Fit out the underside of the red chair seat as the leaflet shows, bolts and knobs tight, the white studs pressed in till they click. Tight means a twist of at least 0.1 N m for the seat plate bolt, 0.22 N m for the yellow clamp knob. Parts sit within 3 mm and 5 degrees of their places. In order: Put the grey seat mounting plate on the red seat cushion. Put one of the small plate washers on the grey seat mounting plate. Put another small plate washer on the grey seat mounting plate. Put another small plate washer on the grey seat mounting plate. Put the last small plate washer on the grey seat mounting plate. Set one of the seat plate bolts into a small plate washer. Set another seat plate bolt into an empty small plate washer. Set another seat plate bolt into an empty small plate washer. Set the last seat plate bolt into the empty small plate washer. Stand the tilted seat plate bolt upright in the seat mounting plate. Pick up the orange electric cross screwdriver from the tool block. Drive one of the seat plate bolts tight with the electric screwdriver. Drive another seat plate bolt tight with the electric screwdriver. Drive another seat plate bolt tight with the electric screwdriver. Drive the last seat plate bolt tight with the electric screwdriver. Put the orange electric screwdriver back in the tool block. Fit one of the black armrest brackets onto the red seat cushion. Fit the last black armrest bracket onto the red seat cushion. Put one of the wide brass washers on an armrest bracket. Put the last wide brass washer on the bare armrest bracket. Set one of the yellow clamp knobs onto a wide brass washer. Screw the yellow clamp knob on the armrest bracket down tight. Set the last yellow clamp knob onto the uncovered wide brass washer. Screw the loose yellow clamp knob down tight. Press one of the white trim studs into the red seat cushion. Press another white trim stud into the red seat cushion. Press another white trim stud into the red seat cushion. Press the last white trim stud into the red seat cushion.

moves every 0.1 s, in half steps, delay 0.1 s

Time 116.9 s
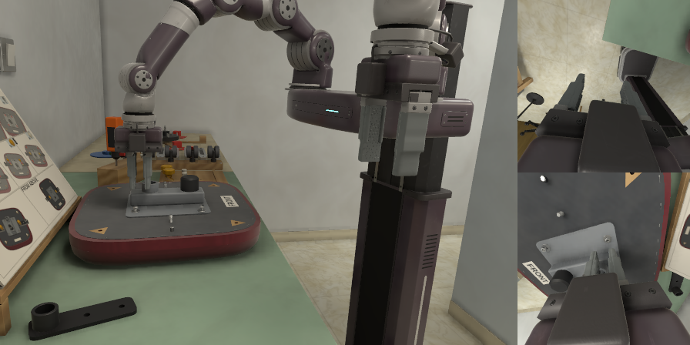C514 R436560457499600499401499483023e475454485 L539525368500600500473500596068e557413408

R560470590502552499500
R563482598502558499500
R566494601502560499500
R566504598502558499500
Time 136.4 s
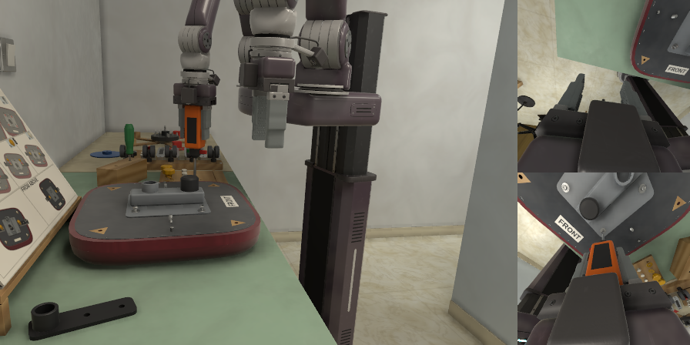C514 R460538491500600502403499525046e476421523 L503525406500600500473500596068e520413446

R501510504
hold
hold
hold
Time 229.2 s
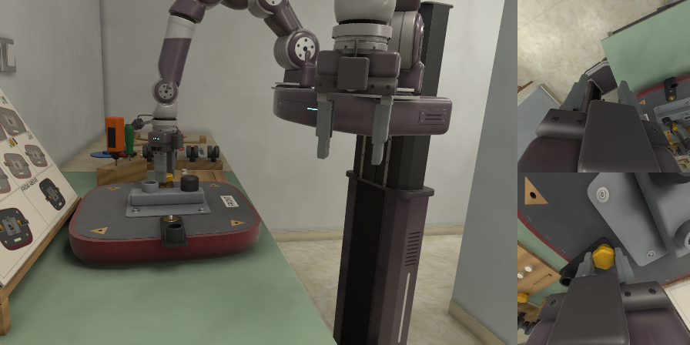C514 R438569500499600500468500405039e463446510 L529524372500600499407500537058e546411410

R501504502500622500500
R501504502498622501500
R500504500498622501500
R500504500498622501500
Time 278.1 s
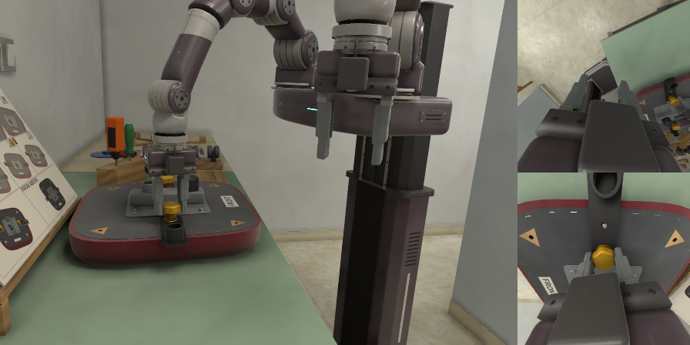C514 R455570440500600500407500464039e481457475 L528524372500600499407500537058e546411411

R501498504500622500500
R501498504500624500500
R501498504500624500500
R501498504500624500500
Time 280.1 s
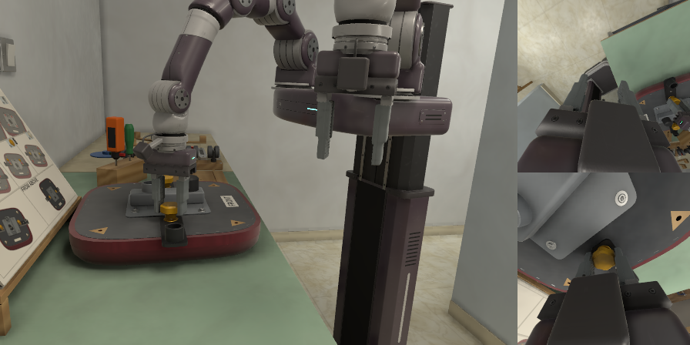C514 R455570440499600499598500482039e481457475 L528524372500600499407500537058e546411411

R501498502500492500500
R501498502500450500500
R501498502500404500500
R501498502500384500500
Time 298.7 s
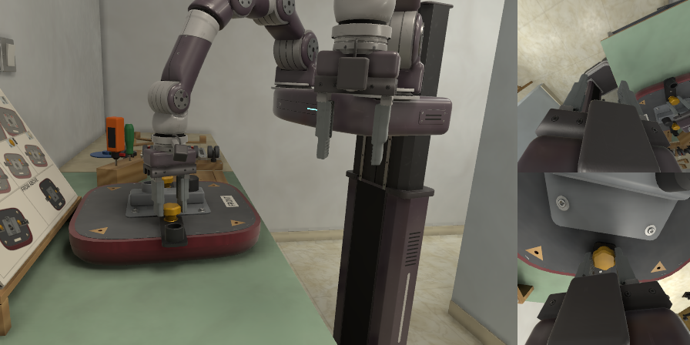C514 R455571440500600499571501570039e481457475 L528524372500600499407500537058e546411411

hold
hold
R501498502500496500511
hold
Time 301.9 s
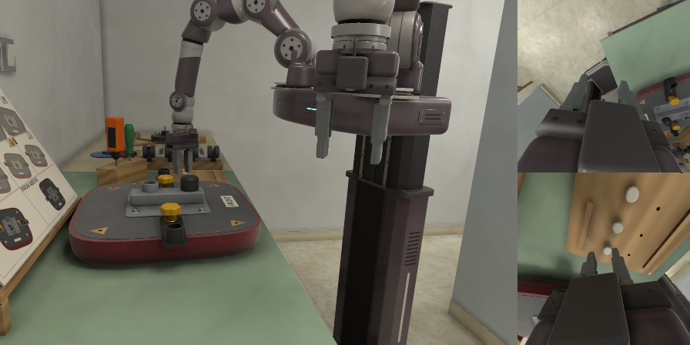C514 R439579560500600500574500567030e460454553 L528524372500600499407500537058e546411410

hold
hold
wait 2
R502500499
hold
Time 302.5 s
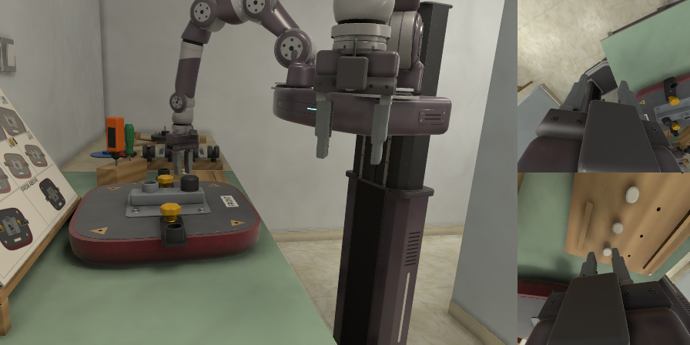C514 R439579560500600500574500567030e460455553 L528524372500600499407500537058e546411410

hold
hold
R510510500500502500500
R517522502
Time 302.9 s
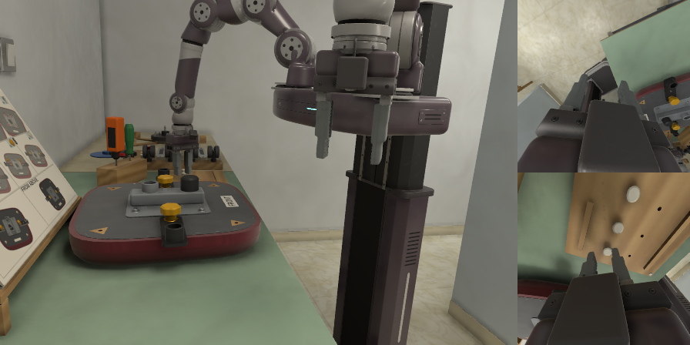C514 R439580560500600500574500567030e460456553 L528524372500600499407500537058e546411410

R512528503501502502500
R507526502
R503516500
hold
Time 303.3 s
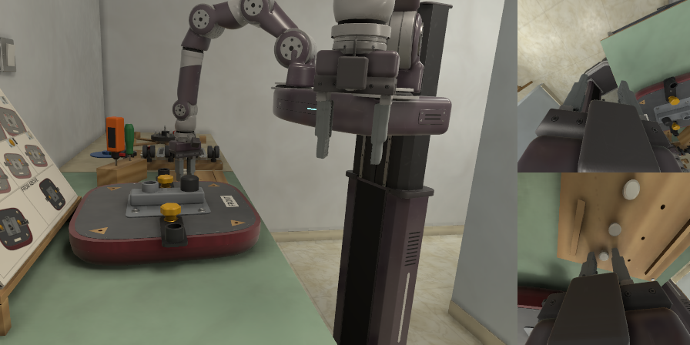C514 R441586560499600501575500566030e459460554 L528524372500600499407500537058e546411410

hold
R501496502498500501470
hold
R501498502500500500500
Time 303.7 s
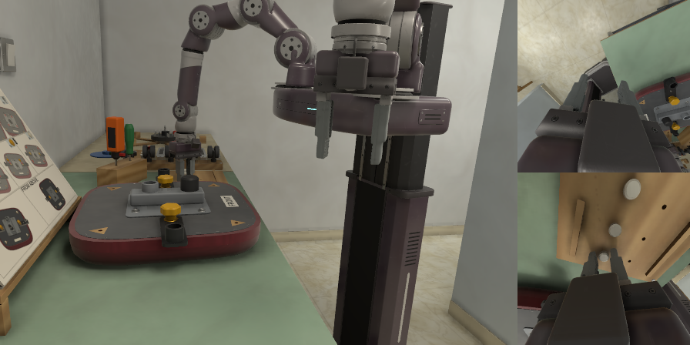C514 R441586560499600500575501566018e459460554 L528524372500600499407500537058e546411410

hold
R502498499
hold
hold
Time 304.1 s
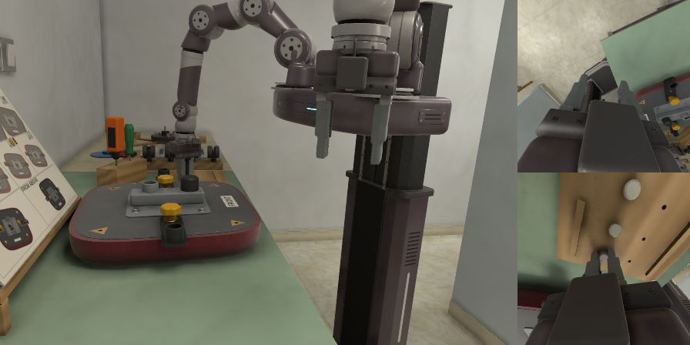C514 R441586560499600500575500566017e459460554 L528524372500600499407500537058e546411410

hold
R503478498
R510458490
R526450462500498500500
R546454432
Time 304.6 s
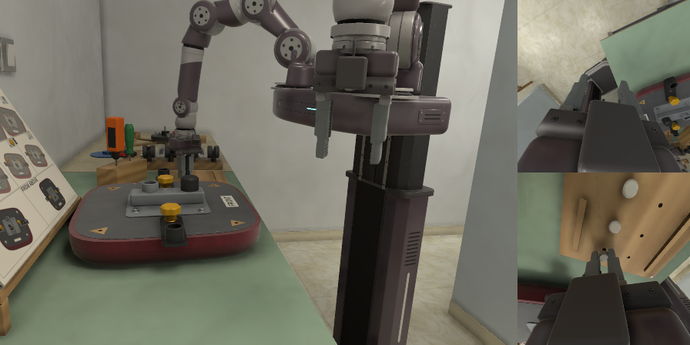C514 R442580558499600500575501566017e461453551 L528524372500600499407501537058e546411410

R558456412499496498500
R565456401499494498500e542454424 Le499500498
R568460399499494498500e555460417
R568464399499496498500
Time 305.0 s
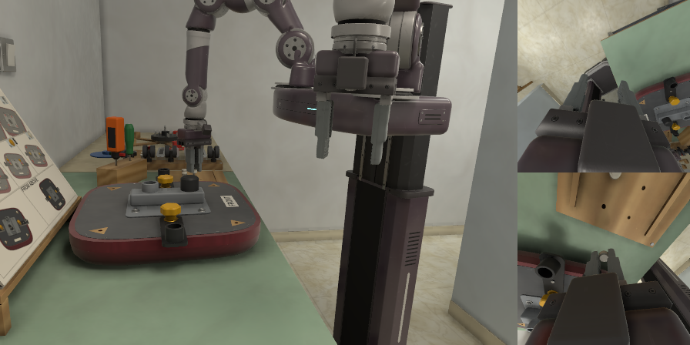C514 R454570539498600500572501569017e469443535 L528524372500600499407501537058e546411410

R565470404499496498500
R555478417499496498500
R536492442499496498500
R522502463
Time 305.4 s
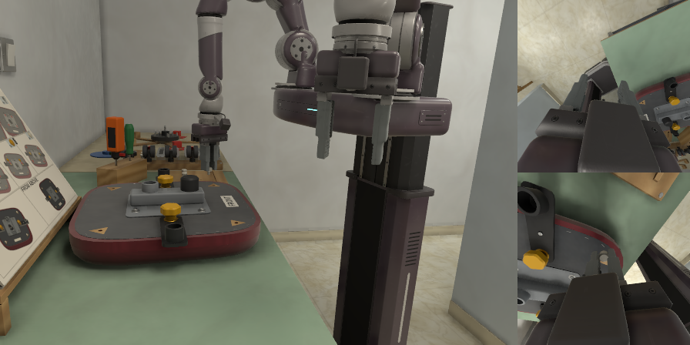C514 R466565521499600500571501571017e474438523 L528524372500600499407501537058e546411411

R509508483
R504508495
R498504501
R500502503
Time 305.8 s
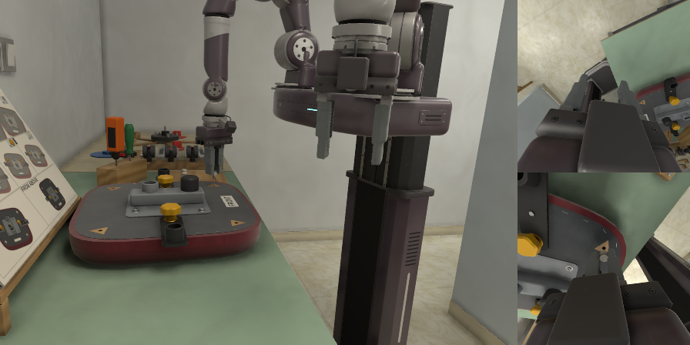C514 R469567516499600500570501571017e479440519 L528524372500600499407500537058e546411411

hold
hold
R503508500
R504516499
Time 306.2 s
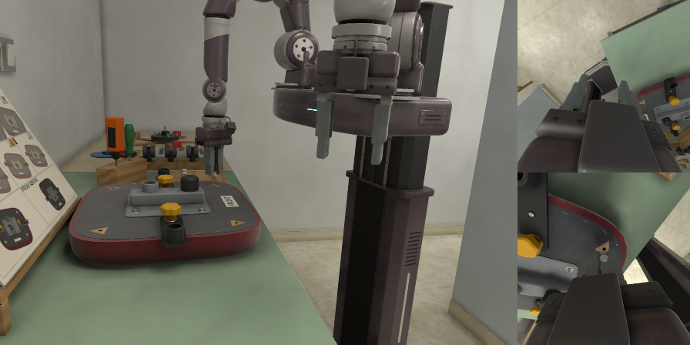C514 R468567516499600500570501571017e479441519 L528524372500600499407500537058e546411410

R504518499
R504516499
R503508500
hold
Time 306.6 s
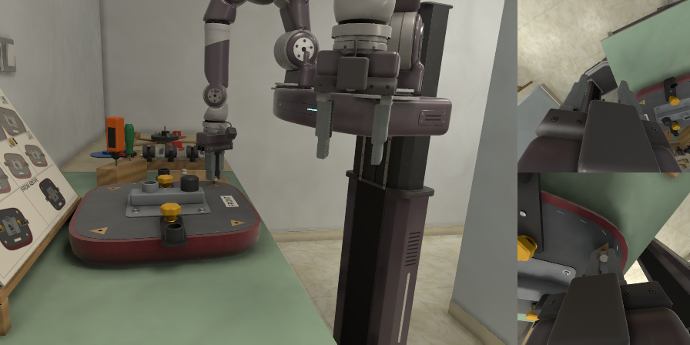C514 R469571515499600500570501571017e479445519 L528524372500600499407500537058e546411410

hold
hold
hold
R498500501
hold
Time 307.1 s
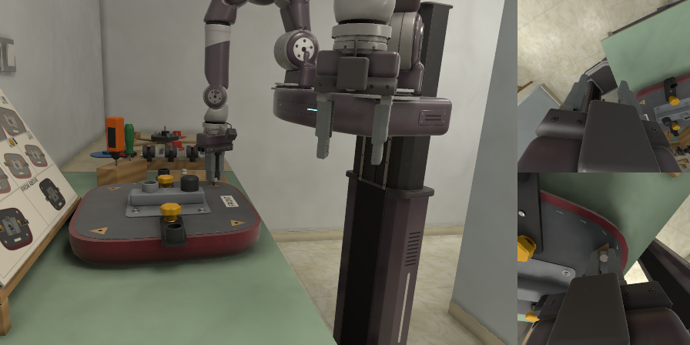C514 R469571515499600500570501571017e480444519 L528524372500600499407500537058e546411410

hold
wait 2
R502502503
R502506503
R501506502
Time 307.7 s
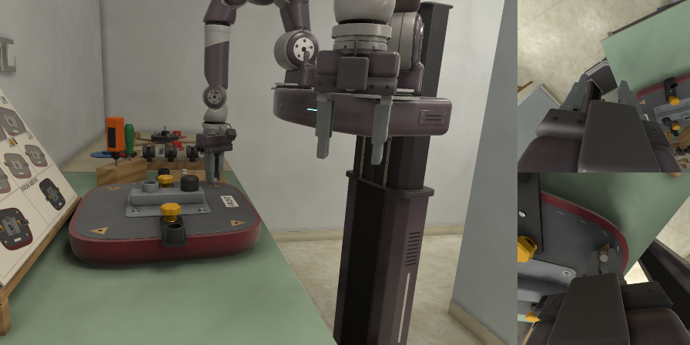C514 R469572516499600500570501571017e479445519 L528524372500600499407500537058e546411410

R501506502
hold
R501502502
R501504502
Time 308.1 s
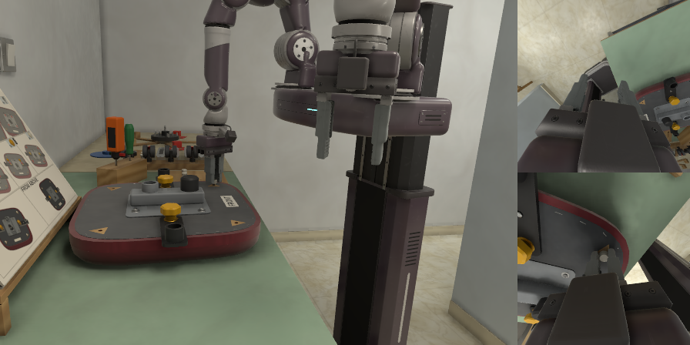C514 R469573516499600500570501571017e479446519 L528524372500600499407500537058e546411410

R501504502
R501504502
R501504502
hold
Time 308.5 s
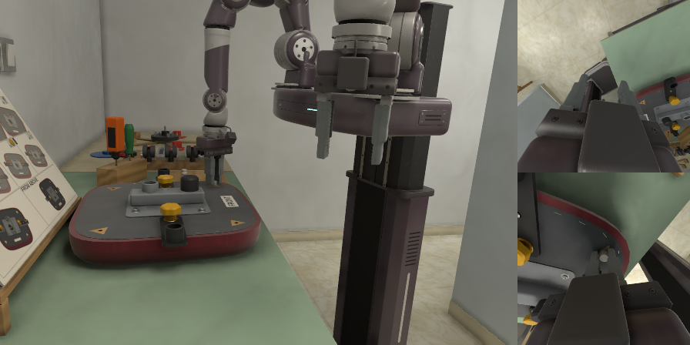C514 R469574516499600500570501571017e479447519 L528524372500600499407500537058e546411410

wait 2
R501504502
R501508502
R501512502
R501514502
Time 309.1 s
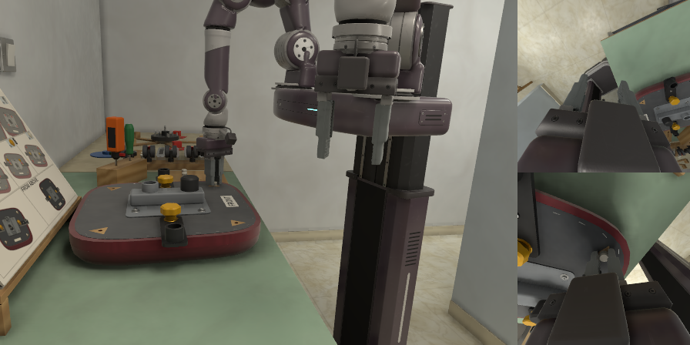C514 R469574515499600500570501571017e479448519 L529524372500600499407500537058e546411410

R501516502
hold
hold
R501506502
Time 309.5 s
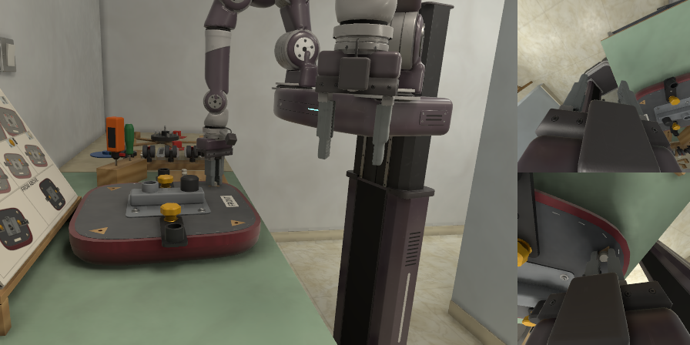C514 R469574515499600500570501571017e479448519 L529524372500600499407500537058e546411410

R501498502
R501496502
R501494502
hold
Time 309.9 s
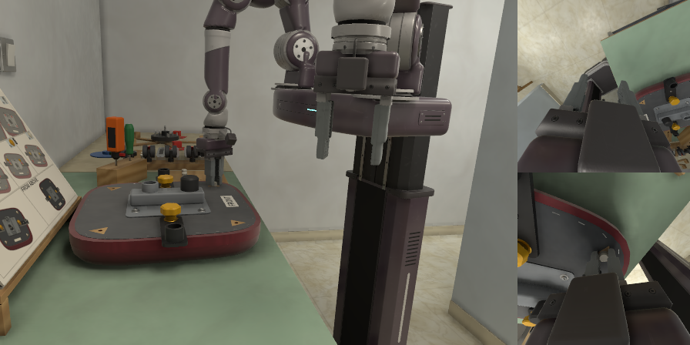C514 R469574515499600500570501571017e480448519 L528524372500600499407501537058e546411411

hold
hold
R501498502
hold
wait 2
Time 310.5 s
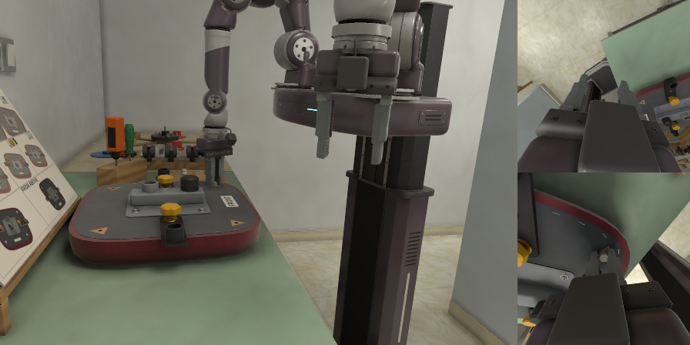C514 R469574515499600500570501571017e480448519 L528524372500600499407500537058e546411411

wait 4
R501498502500500500511
hold
hold
R499490508
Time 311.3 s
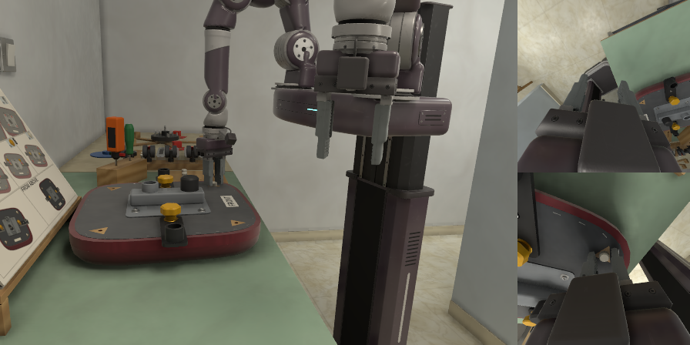C514 R469574515499600500570501571028e479448519 L528524372500600499407500537058e546411411

R493474518
R479470539
R466482567500502500500
R455498588502504499500e436496567 Le501500502
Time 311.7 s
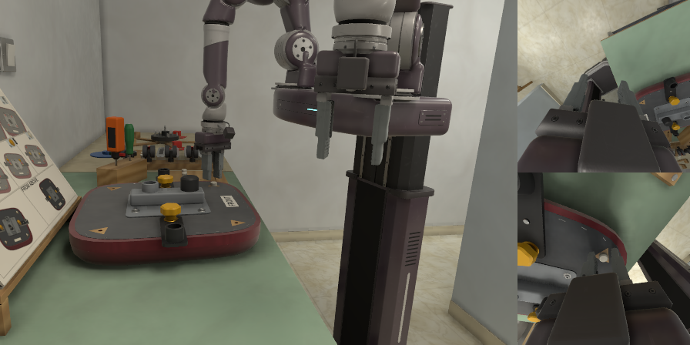C514 R466570521499600500570501571028e477443526 L529524372500600499407500537058e546411410

R449508600503504500500e420504577 Le502500503
R449514600501504502500e425512583 Le502500503
R452516595500504500500e435514583 Le502500503
R458514583
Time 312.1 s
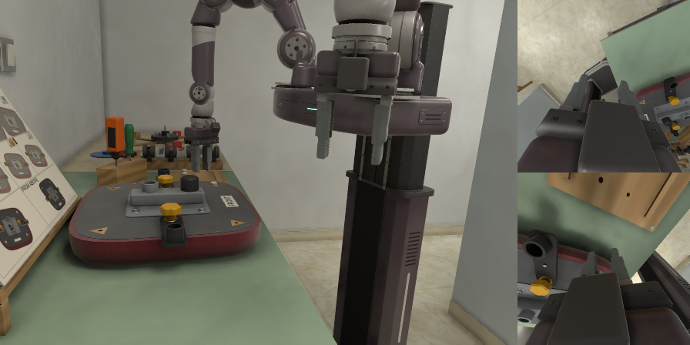C514 R454571542500600500572500569028e463444543 L528524372500600499407500537058e546411411

R467510566501502502500
R476506551
R478504543501502502500
R476504541
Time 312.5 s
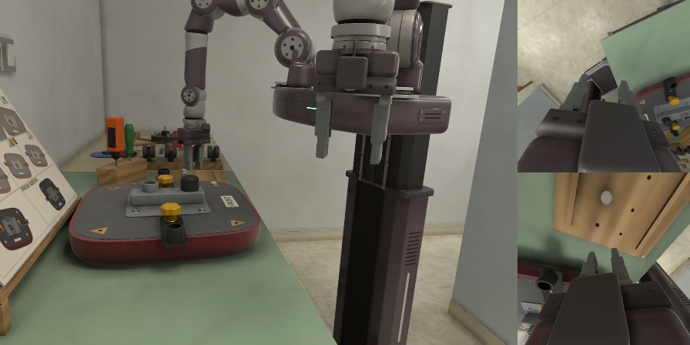C514 R448574555499600500573500568028e461447552 L528524372500600499407500537058e546411411

R474504548501502502500
R469506562
R466508567500504500500
R475512552
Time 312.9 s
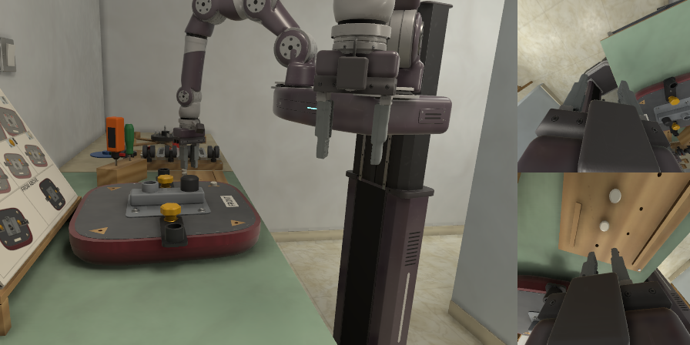C514 R441575567499600500574500567028e461451560 L528524372500600499407500537058e546411411

R486516531
R494514512
R498510501
hold
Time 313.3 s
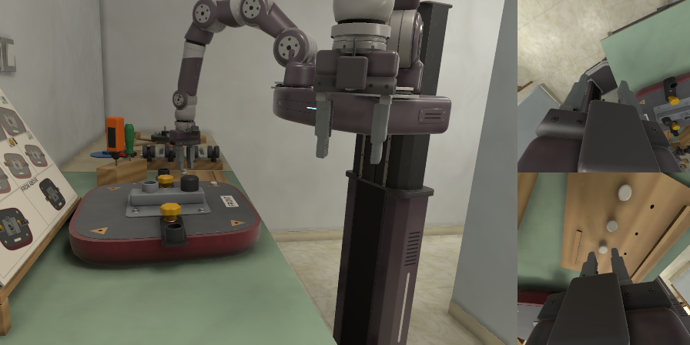C514 R438578573500600500575500566028e460455563 L528524372500600499407500537058e546411411

hold
R503498500
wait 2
R504498499
hold
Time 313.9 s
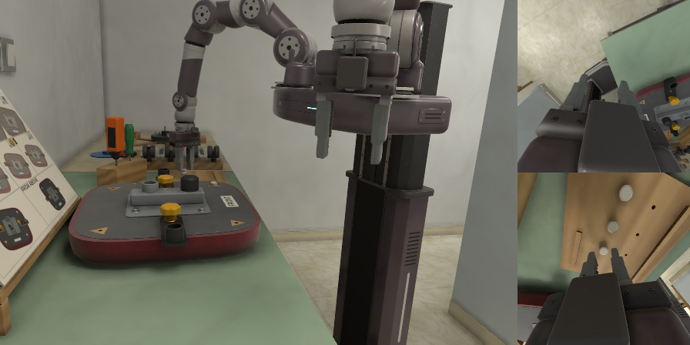C514 R438579573499600500575500566028e460455563 L528524372500600499407501537058e546411411

hold
R502514499
R502528499
R500532497
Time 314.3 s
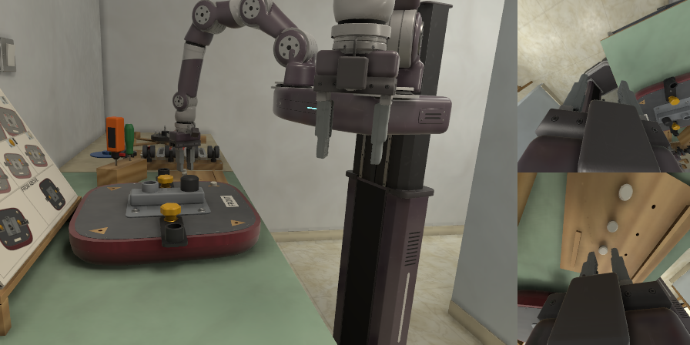C514 R438580573499600500575500566028e460456563 L528524372500600499407500537058e546411411

R500526497
R502514499
hold
hold
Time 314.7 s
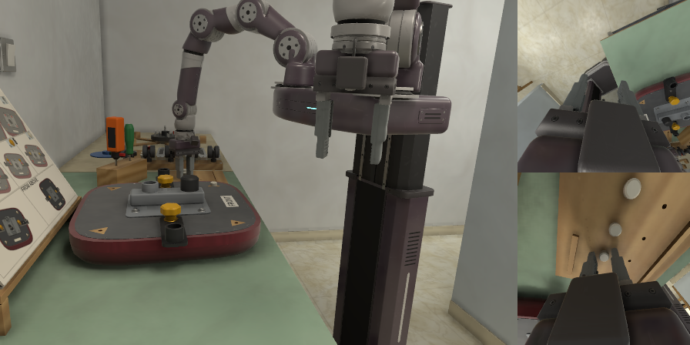C514 R438586572500600500575500566028e459461563 L528524372500600499407501537058e546411411

R503498500500500500472
hold
hold
hold
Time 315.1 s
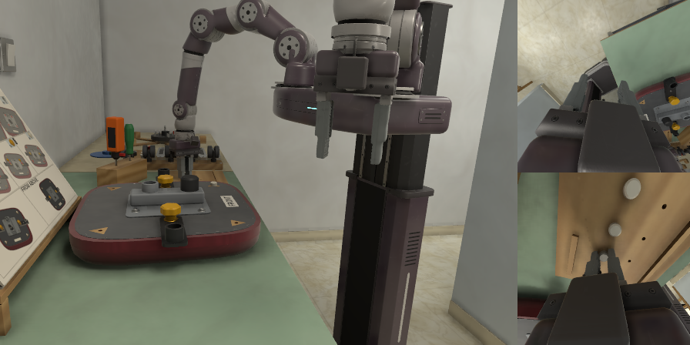C514 R438586572500600500575500566017e459461563 L528524372500600499407500537058e546411411

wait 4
R500498500
hold
hold
R502476499
R504454492
R518450458
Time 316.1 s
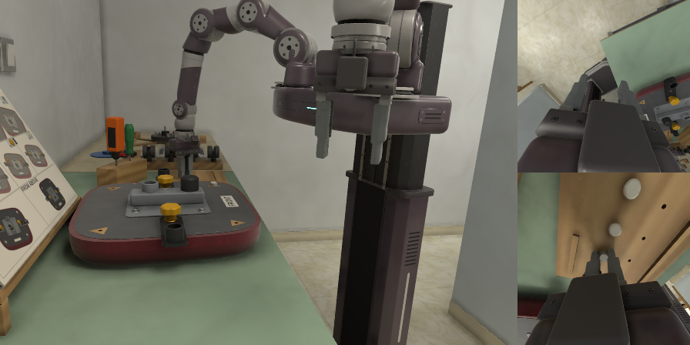C514 R438584572500600500575500566017e459460563 L528524372500600499407501537058e546411411

R534456423500498500500
R544462397
R549466384499498498500
R549470381
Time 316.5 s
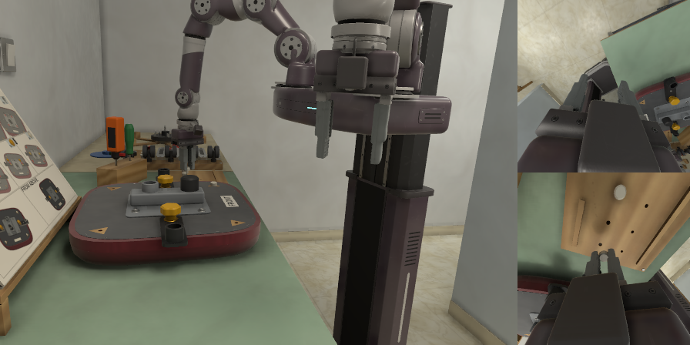C514 R445574555499600501574500567017e461446547 L528524372500600499407501537058e546411411

R550472382497498500500e533470406 Le499500498
R552474381e555476401 Le498500497
R555476379499498498500e560480401 Le498500497
R552480378e551484402
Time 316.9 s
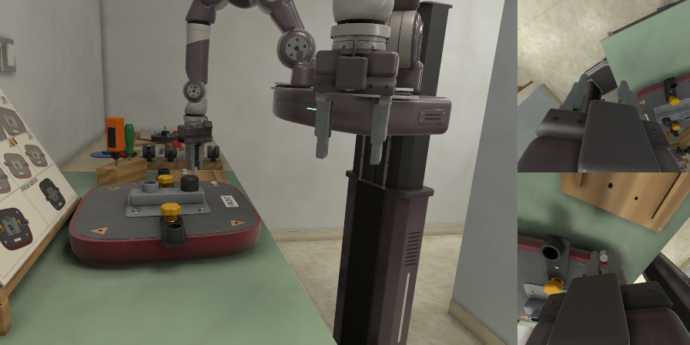C514 R455568529498600500574501568017e470440527 L528524372500600499407501537058e546411411

R548484379499498498500e546486406
R548484379499498498500e547488408
R551484380499498498500e554490413
R551486377e556492416
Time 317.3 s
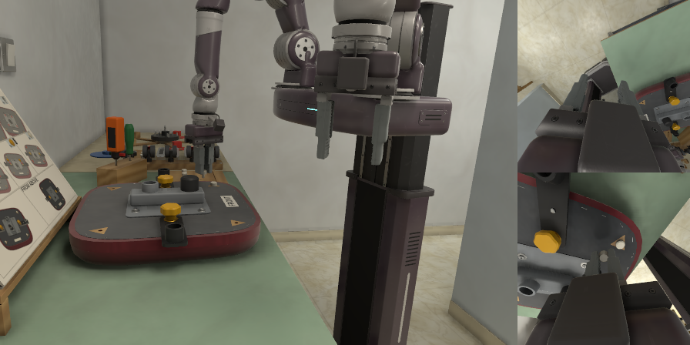C514 R464565506499600500573501569017e477438512 L528524372500600499407501537058e546411411

R552490378499498498500e556498421
R552494378497496500500e553506428 Le500502500
R552498378e548510428
R551502377
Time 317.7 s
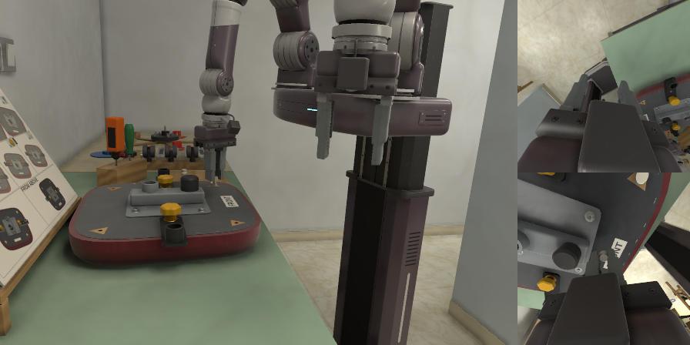C514 R476562476499600500571501570017e492438490 L528524372500600499407501537058e546411411

R551508380499498498500
R548508389
R542508401
R532512430496498498500
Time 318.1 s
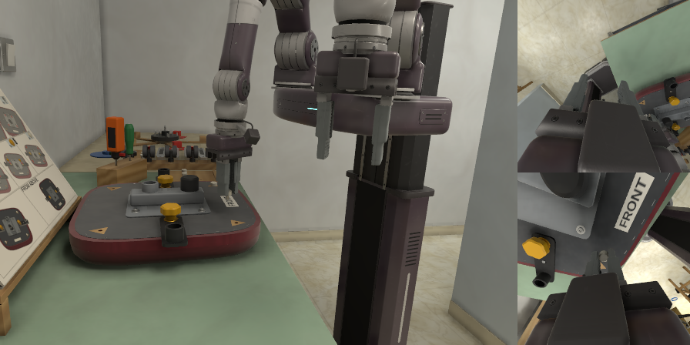C514 R485564454499600501570500571017e498442480 L528524372500600499407500537058e546411410

R518514461
R508514481
R504512495
R501506502
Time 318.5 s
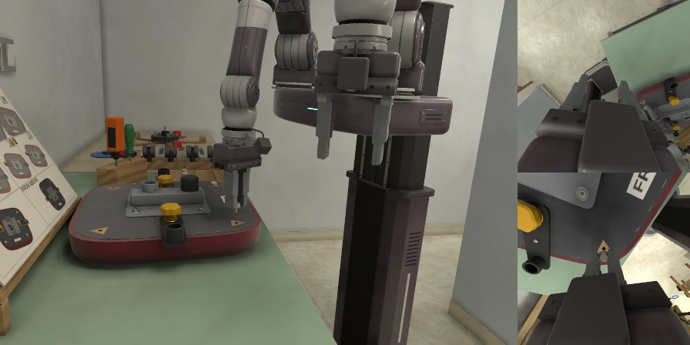C514 R489567443500600499570501572017e501448474 L528524372500600499407500537058e546411411

hold
hold
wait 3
R501498504
hold
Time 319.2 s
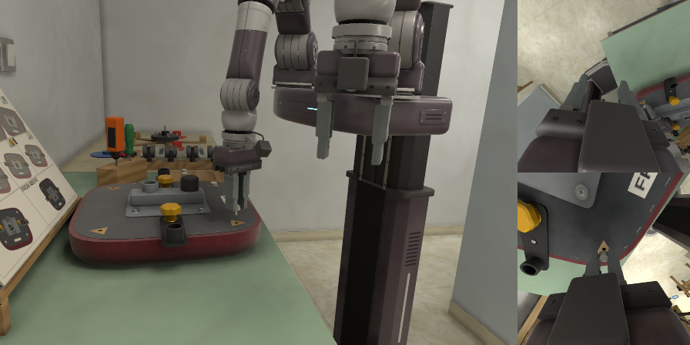C514 R489568443500600499570501572017e501448474 L528524372500600499407500537058e546411411

R500498503
hold
hold
R503508500
R504516499
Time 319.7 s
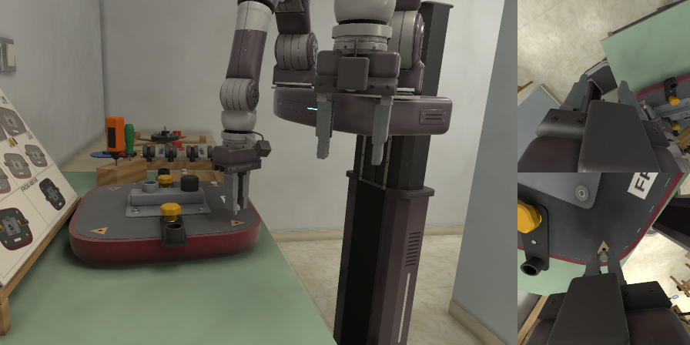C514 R489568443500600499570501572017e501448474 L528524372500600499407500537058e546411411

R504518499
R503516500
hold
hold
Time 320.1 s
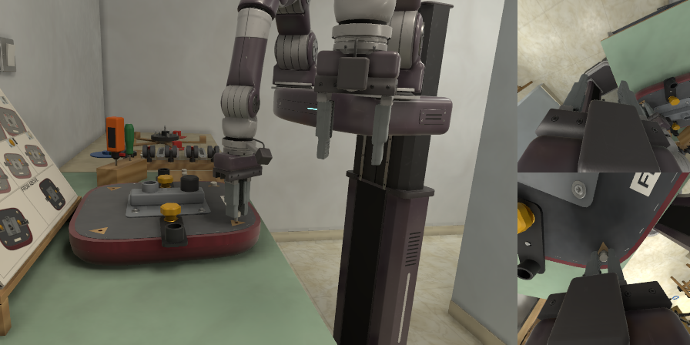C514 R490572443500600499570501572017e501451473 L528524372500600499407500537058e546411411

R502498503
hold
hold
R500502503
